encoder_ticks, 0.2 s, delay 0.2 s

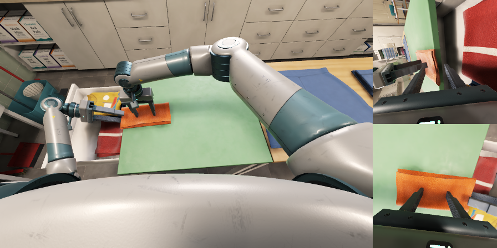R joints 77 -11 -102 78 -101 78 87, 492 208 840, 0 0 -100, -10 99 0, 75. L joints 6 26 20 91 -93 108 -172, 477 333 833, 9 -87 -48, -5 48 -88, 64. Torso joints 762. Base. Head 0 63. Camera 118 3 1467, 45 0 -89, 0 -100 0
2921,1918,883,2940,899,2935,3033,75,2112,2345,2280,3082,988,3274,87,64,762,0,0,2048,2048,2766

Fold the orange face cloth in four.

2917,1891,885,2907,900,2935,3026,75,2113,2345,2280,3082,988,3274,87,64,762,0,0,2048,2048,2766
